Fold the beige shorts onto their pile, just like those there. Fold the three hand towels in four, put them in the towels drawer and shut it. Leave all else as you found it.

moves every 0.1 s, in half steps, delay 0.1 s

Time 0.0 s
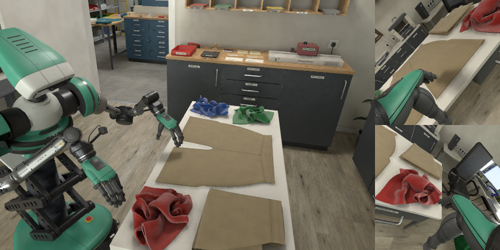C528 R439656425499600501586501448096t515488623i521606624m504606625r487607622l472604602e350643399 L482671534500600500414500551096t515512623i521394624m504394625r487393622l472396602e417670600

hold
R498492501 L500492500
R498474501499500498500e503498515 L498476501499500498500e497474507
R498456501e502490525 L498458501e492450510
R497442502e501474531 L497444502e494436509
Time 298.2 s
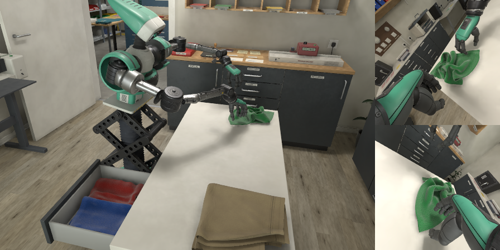C528 R576673608512599497567494574052t514512624i523579627m503579626r488581622l471581610e486620543 L580648671508600498426508567024t515473624i521434626m504434625r488433622l472431609e490598737

R504504509
R504504509l500501500
R502504511t501501501m501500500
R501504509i500500499
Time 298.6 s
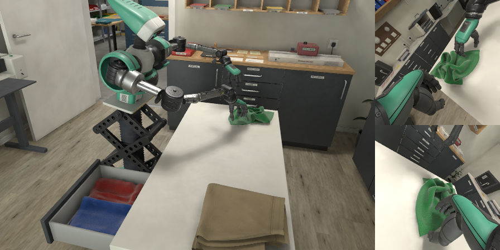C528 R576674610512599497567495574056t515511624i521582626m503582625r488582622l473584609e487621545 L580648671508600498426508567024t515473624i521434626m504434625r488433622l472431609e490598737

R500502504
R501500502
hold
hold
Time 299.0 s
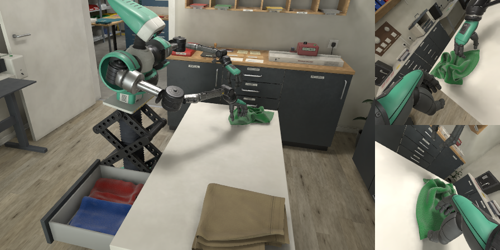C528 R577675611512599497567494574055t515512625i521582625m504582625r488582622l472584609e487621546 L580648671508600498426508567024t515473624i521434626m504434625r488433622l472431609e490598737

R500512500
R498522501
R497528499
R497526499
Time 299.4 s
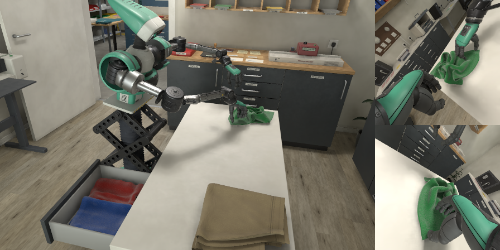C528 R576678611512599497567494574055t515512625i521582625m504582625r488582622l472584609e487623547 L580648671508600498426508567024t515473624i521434626m504434625r488433622l472431609e490598737

R498516501
R499508498
hold
R501508497
Rt501503500i500497500m500497500r500497500l500497500
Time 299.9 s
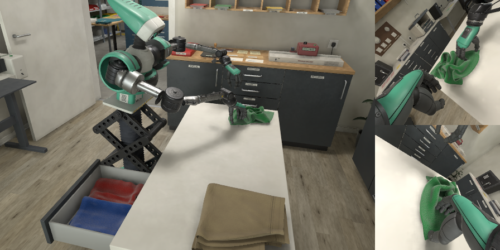C528 R576680611512599497567495574056t514512624i521582625m504582625r488582622l472584609e487623547 L580648672508600498426508567024t515473624i521434626m504434625r488433622l472431609e490598737

Rt501505500i500495500m500495500r500495500l500494500
Ri500495500m500495500r500495500
Rt501505500i500495500m500495500r500495500l500495500
Ri500495500m500495500r500495500l500495500
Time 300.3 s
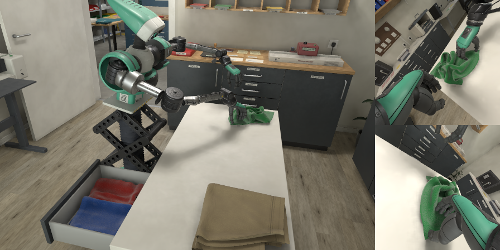C528 R576680611512599496567495574048t514513624i521577625m504576625r488576622l472578609e487623547 L580648671509600498426508567024t515473624i521434626m504434625r488433622l472431609e490598737

Rt501505500i500496500m500495500r500495500l500495500
Rt501505500i500496500m500495500r500494500l500495500
Rt501505500i500496500m500495500r500494500l500495500
Rt501505500i500496500m500495500r500494500l500495500
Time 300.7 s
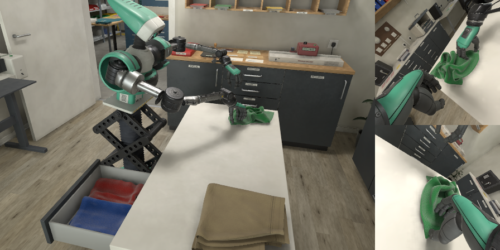C528 R576680611512599496567495574040t514516624i521571625m504570625r488569622l472571609e487623547 L580648671509600498426508567024t515473624i521434626m504434625r488433622l472431609e490598737

Rt501506500i500496500m500495500r500494500l500495500
Ri500496500m500495500r500494500l500495500
Rt501506500i500496500m500495500r500494500l500495500
Rt501506500i500496500m500495500r500494500l500495500
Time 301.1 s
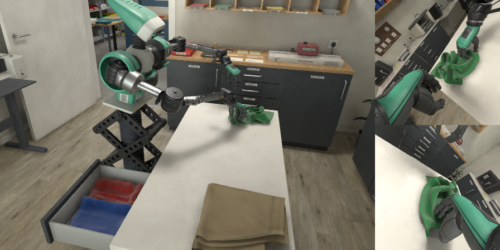C528 R576680611512599496567495574031t513520624i521567625m504563626r488562622l472565609e487623547 L580648671509600498426508567024t515473624i521434626m504434625r488433622l472431609e490598737

Rt502506500i500495500m500495500r500494500l500495500
Rt502506500i500495500m500495500r500494500l500495500
Rt502506500i500495500m500494500r500494500l500495500
Rt501506500i500495500m500494500r500494500l500495500
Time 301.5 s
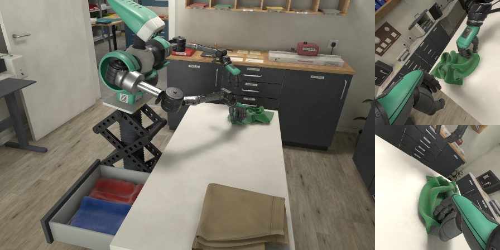C528 R576680611512599497567495574019t514525624i521562625m504557626r488554622l472558609e487623547 L580648671508600498426508567024t515473624i521434626m504434625r488433622l472431609e490598737

Rt501506500i500495500m500494500r500494499l501495500
Rt501507500i500494500m500494500r500495499l501495500
Rt501506500i500494500m500494500l500495500
Rt501507500i500494500l500495500
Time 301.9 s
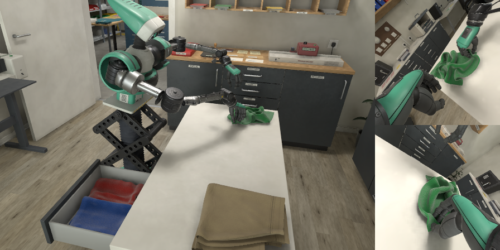C528 R576680611512599497567494574007t514531625i521556626m504550626r488548621l472552609e487623547 L580648671509600498426508567024t515473624i521434626m504434625r488433622l472431609e490598737

Rt501508500i500493499m500496499
Rt501504499i499492498
Rt502512497m500495498
Rt503524491i498488495m500492495
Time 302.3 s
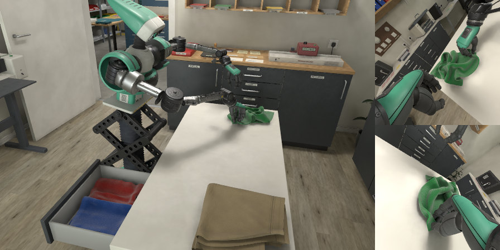C528 R576680611512599497567494574004t513532625i521551626m504549627r488547621l472549609e487623547 L580648672509600498426508567024t515473624i521434626m504434625r488433622l472431609e490598737

Rt505536485i498483492m501489494
Rt506538483i498482491m502488493
hold
hold
hold
